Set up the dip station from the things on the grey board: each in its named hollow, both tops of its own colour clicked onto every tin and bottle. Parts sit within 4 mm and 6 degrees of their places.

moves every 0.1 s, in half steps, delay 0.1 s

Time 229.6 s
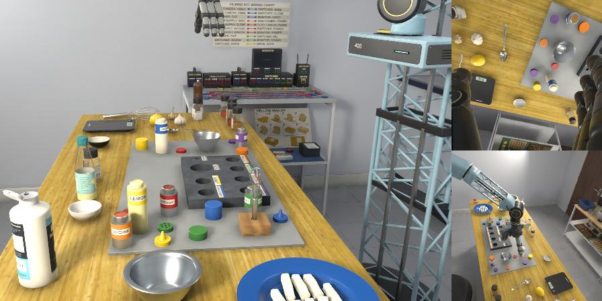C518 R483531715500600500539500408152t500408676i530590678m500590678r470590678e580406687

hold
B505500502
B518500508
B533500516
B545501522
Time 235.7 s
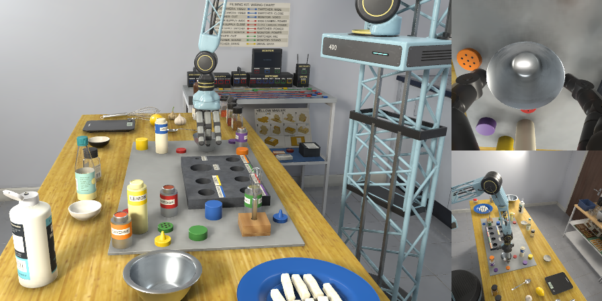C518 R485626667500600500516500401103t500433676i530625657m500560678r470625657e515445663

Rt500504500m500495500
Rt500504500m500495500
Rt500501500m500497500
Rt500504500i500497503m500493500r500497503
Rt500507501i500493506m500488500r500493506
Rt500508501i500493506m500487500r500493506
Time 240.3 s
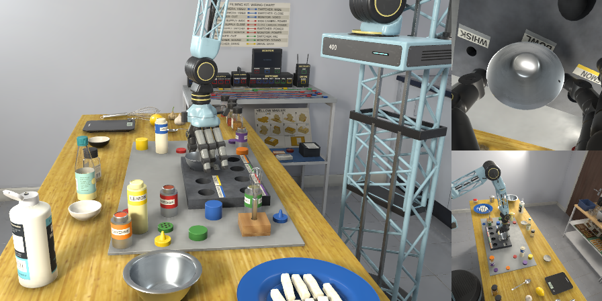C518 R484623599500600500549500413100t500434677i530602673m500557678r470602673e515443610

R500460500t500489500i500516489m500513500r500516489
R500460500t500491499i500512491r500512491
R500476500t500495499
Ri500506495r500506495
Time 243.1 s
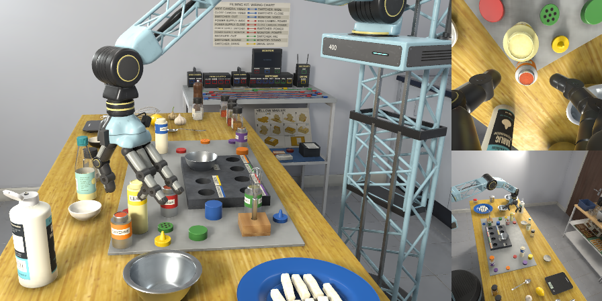C518 R446608492501600500588499453070t500451676i530622659m500544677r470622659e521488562

R495538489498498502500
Rm500501500
R500500502
hold
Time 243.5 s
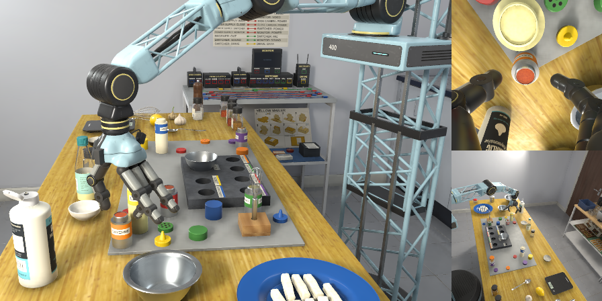C518 R444616488501600500589499455069t500452675i530622659m500545677r470622659e522500559

Ri500504496
R498502500t500501498i500503497m500499498r500503497
R498520498t500504493m500496493
R500542496t500504493m500496493
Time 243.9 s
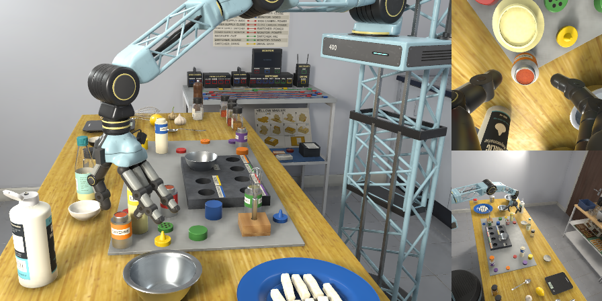C518 R444616488500600500589500455069t500453675i530622659m500545677r470622659e521499559

R502552498t500504493i500503497m500496493r500503497
R500546498500500502500t500504493m500496493
R500532500t500503494m500496492
R500522500t500502496m500496493
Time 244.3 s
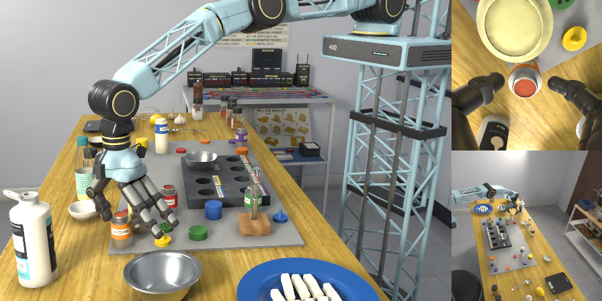C518 R444625487500600500589500455057t500458666i530621660m500539668r470621660e522510558

R500512500t500501496m500496495
Rt500502497m500495498
Rt500502496m500496499
Rt500503498m500495500
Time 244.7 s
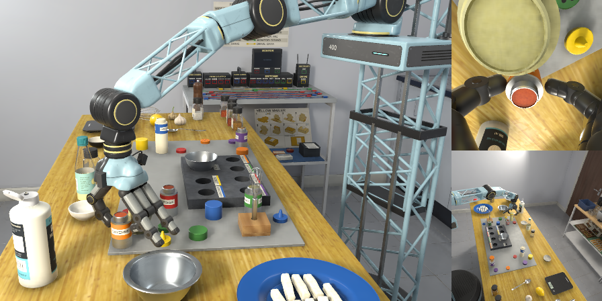C518 R444629487500600500589500455048t500462660i530621660m500533660r470621660e523513558

Rt500503499m500495500
Rt500501501m500495500
Rt500502501i500503497m500495498r500503497
Rt500507499i500499500m500489495r500499501
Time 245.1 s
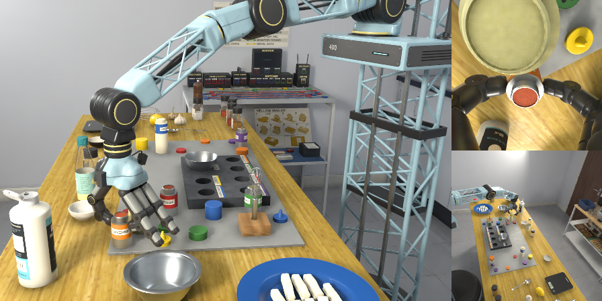C518 R444628487500600500589500455043t500464658i530621660m500529661r470621660e523513558

R500496500t500512497i500495504m500484492r500495504
R500476500i500493505r500493506
R500450500t500511495i500495504m500484493r500492506
R500416500i500497502r500492506
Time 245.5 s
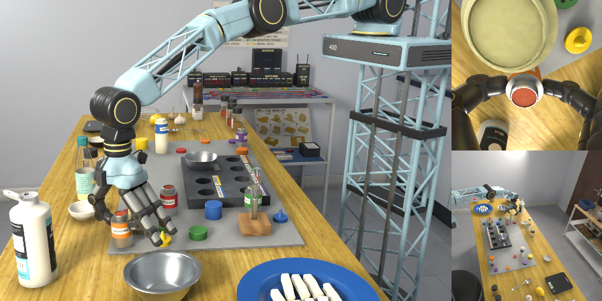C518 R444627487500600500589500455040t500465659i530613667m500528659r470616664e523510558

R500392502i500499501r500493504
R503382508500502500500r500495503
R508388517502504498500i500498501
R519410538502508498500r500494503
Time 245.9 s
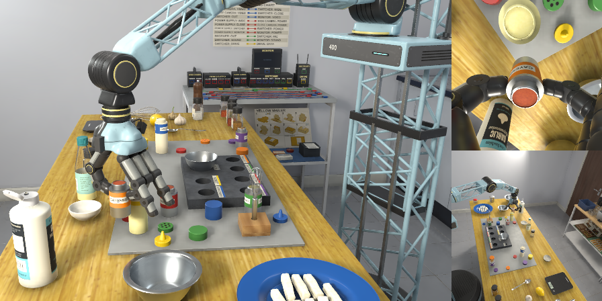C518 R444606488499600499589501455040t500465658i530609669m500528659r470607670e522489560

R527432559500514498500e489386560
R537450576500518498500i500496502r500494503e485390576
R543464589500520498500i500495503r500494503
R548478597502522498500
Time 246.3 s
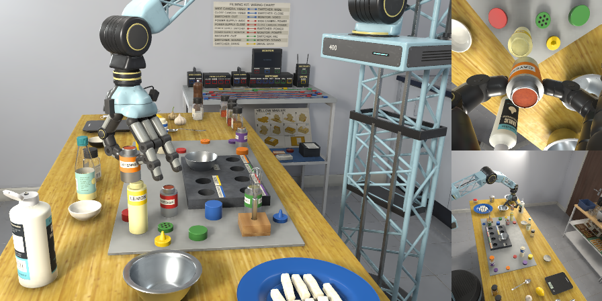C518 R450591499499600500584501446040t500465658i530606671m500528659r470602673e521464572

R553490606502524498500i500495502r500495502
R554498612502524498500
R554506616500526498500
R554512616500526498500i500496502r500499501
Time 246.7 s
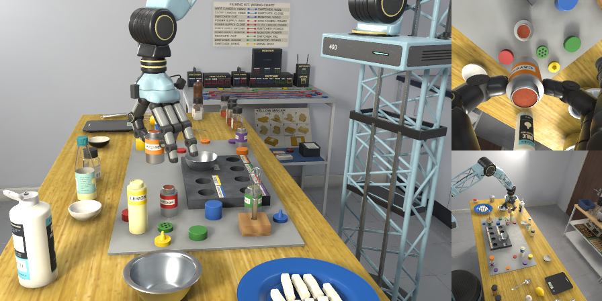C518 R461588521499600500574501433040t500465658i530600674m500528659r470596676e524444584

R556516614502524498500i500495502m500484494
R554518614502524498500
R556520612502526498500
R554522614502526498500
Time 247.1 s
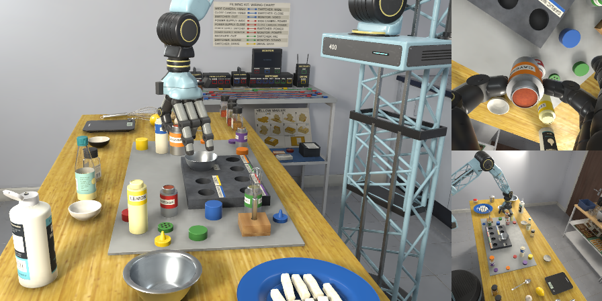C518 R473591546499600499560500420040t500466658i530595676m500528660r470595676e527431594

R554524612502524498500
R554526612500524498500
R556526610500526498500
R554528612502526500500
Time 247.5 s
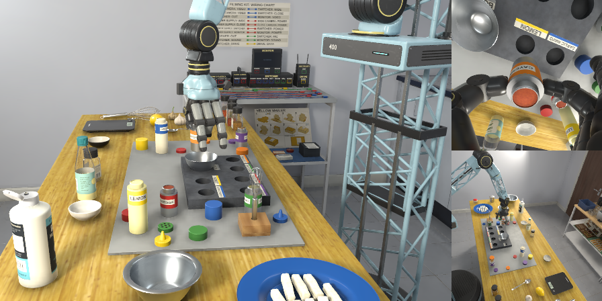C518 R484596568499600500545500411040t500466658i530594676m500528660r470595677e529425602

R554530610502524500500
R554532610502524500500
R552534611500524498500
R552540609500524498500
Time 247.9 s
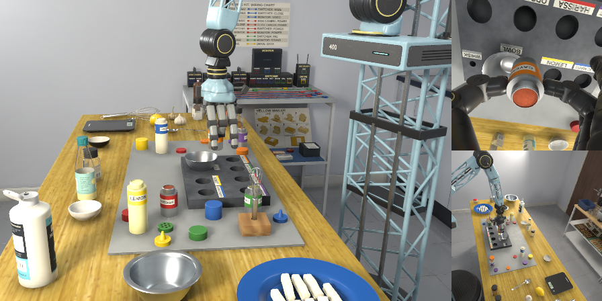C518 R497604594499600500525500403040t500466658i530594676m500528660r470595677e528424609

R549546603502522500500
R543548587502520500500
R529548557500514500500
R516542530500506500500
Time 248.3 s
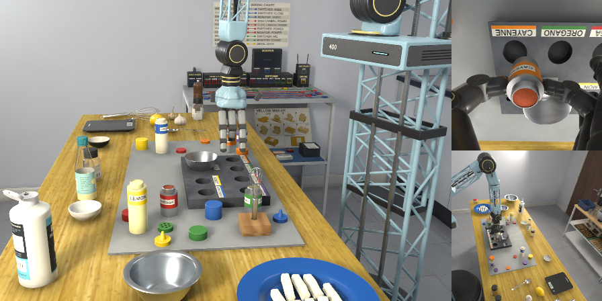C518 R508613616500600500509500400040t500466658i530594676m500528660r470595677e522430619

R507524511
R502506502
hold
hold
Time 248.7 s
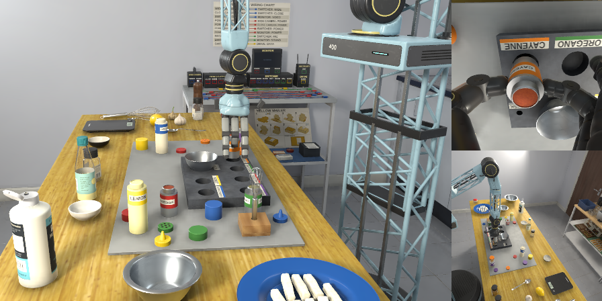C518 R510619620500600500506500400040t500466658i530594676m500528660r470595677e518435621

hold
hold
R500498498
hold
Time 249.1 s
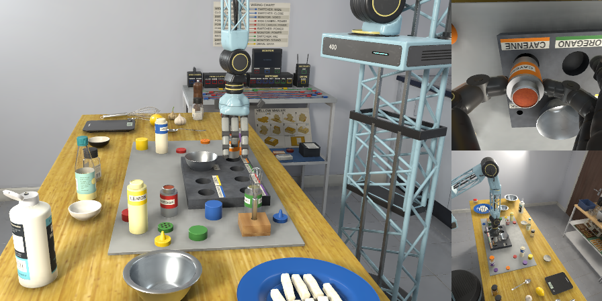C518 R510619620500600500506500400040t500466658i530594676m500528660r470595677e518435621

hold
R500506500
R500512498
R500516498
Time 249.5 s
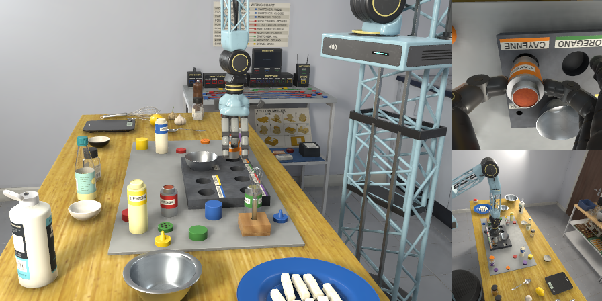C518 R510620620500600500506500400040t500466658i530594676m500528660r470595677e518435620

R500518500
R502522502
R500524500
R500520500
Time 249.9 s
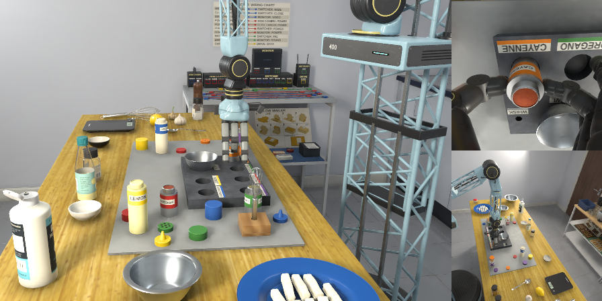C518 R510623620500600500506500400040t500466658i530594676m500528660r470595677e515439619

R500514500
R500506500
hold
hold
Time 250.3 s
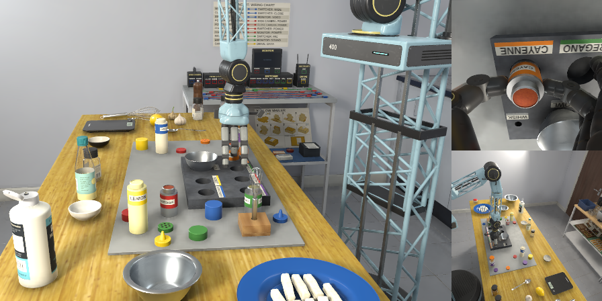C518 R510627620500600500506500400040t500466658i530594676m500528660r470595677e514442618

Rt500505498m500491498
R500498500t500501500m500499500
Rt500499500m500501500
hold
Rt500499499m500500499
R500496500t500499500
R500476502500502500500t500495504i500502499m500504500r500502499
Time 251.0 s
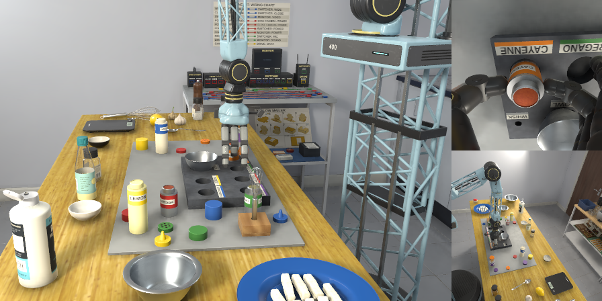C518 R510627620500600500506500400044t500464658i530594676m500531660r470595677e514442618

R501452508500504500500t500490510i500515492m500510508r500515491
R505432528500510500500t500489513i500520489m500514513r500521487
R508426551500518500500t500490514i500517490m500512515r500522486
R512440583500530500500t500496509i500515490r500516488
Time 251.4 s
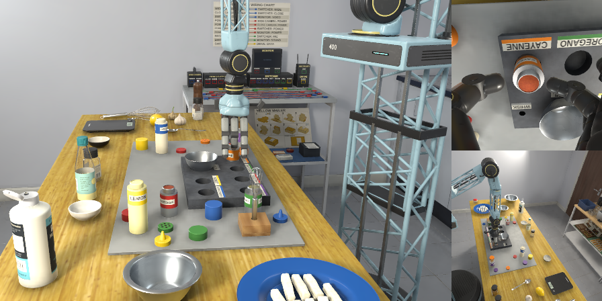C518 R510620621500600500504500400056t500458664i530602673m500537664r470602673e519433622

R515462609500540498500i500512491r500510492
R517478623500546498500m500499501r500506495
R515486627500546500500t500502499i500505496
R519492627500546500500
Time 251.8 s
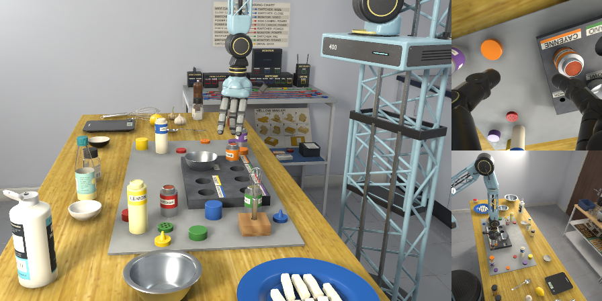C518 R513608644500600500475500403074t500450677i530622659m500546677r470623658e525424643

R519500627500546500500i500501499
R516514617500542500500
R514528599500536498500
R510540565502524500500i500502498
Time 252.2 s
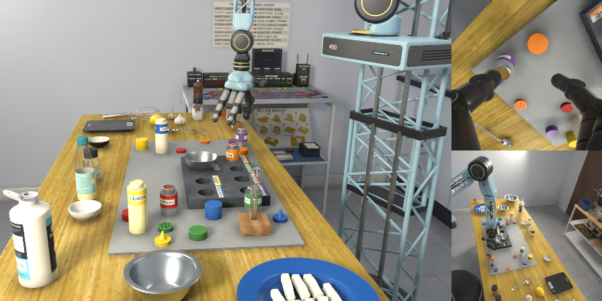C518 R517607668499600500447499415071t500452675i530624658m500546676r470624657e531424667

R506544532502512500500
R501528508
R500510502
hold
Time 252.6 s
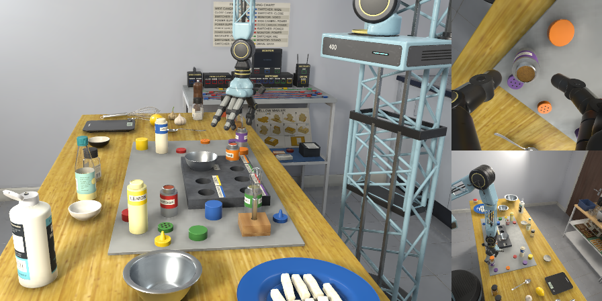C518 R519616680500600500435500424071t500452675i530622660m500546676r470624657e528432676

hold
R500522496t500502497m500498497
R502544496t500505493m500495493
R502552498t500505493m500495493
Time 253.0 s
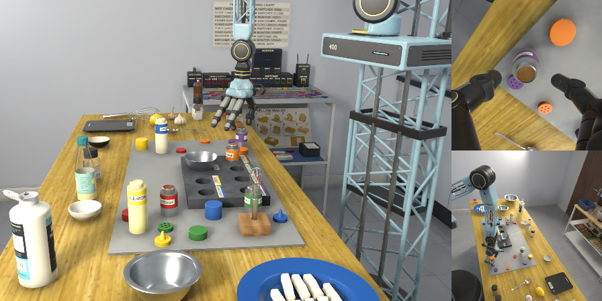C518 R519618680500600500435500424070t500452675i530622660m500545676r470624657e527434676

R500544500t500505492m500495492
R502530500t500504493m500496493
R502520500t500503494m500496492
R500510500m500496494
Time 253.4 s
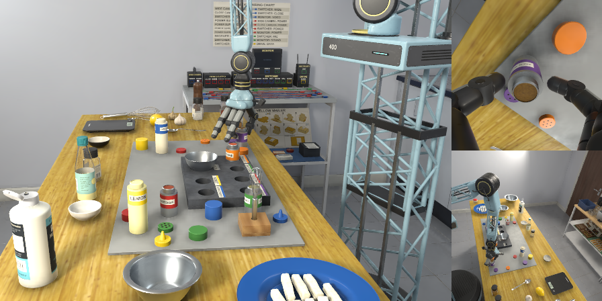C518 R519627680500600500435500424056t500459666i530622660m500538666r470624657e521443677

Rt500501497m500496496
Rt500501497m500495498
Rt500502497
Rt500503498m500495500
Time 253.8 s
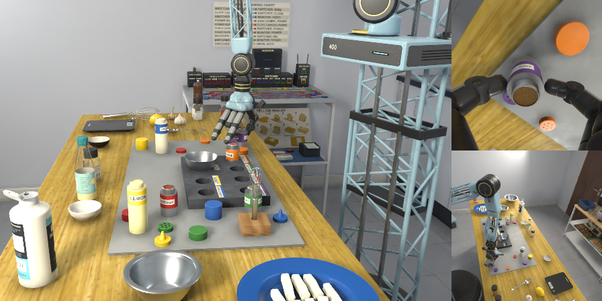C518 R519629680500600500435500424048t500462660i530622660m500533660r470624657e520444677

Rt500504499m500495500
Rt500500501m500501500
Rt500503500i500501499m500494497r500498502
R500496500t500507499i500498502m500488495r500493506
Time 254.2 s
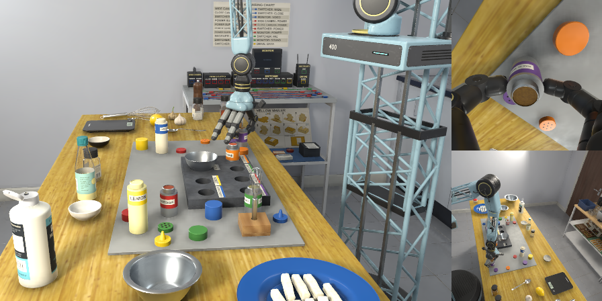C518 R519629680500600500435500424044t500464658i530622659m500531660r470624657e520444677

R500472496t500511497i500494505m500482492
R500446486500496500500i500492507r500492506
R503428455500482500500t500511495i500491506r500492506
R502422421500470500500i500493505m500484494r500492506
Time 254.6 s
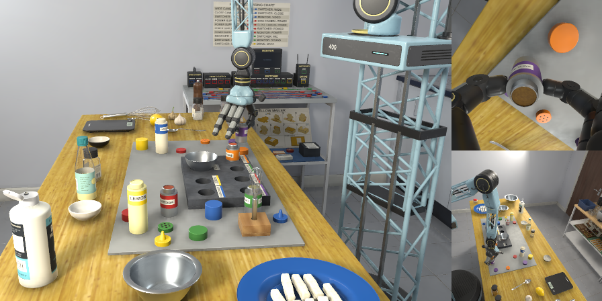C518 R519621677500600500437500422040t500465659i530615666m500528659r470616664e523438675

R501432393500458500500i500493504r500492505
R503448379500452498500i500492505r500492505
R503464375500450498500r500492505
R501474377500450500500i500493504r500492505
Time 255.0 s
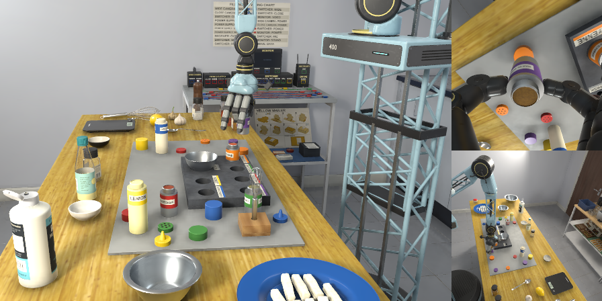C518 R519607654500600500465500406040t500466658i530605671m500529659r470607670e527424655

R501482377500452500500r500492504
R503484377500452500500
R503488377500452498500i500497501
R503490377500452498500r500496501
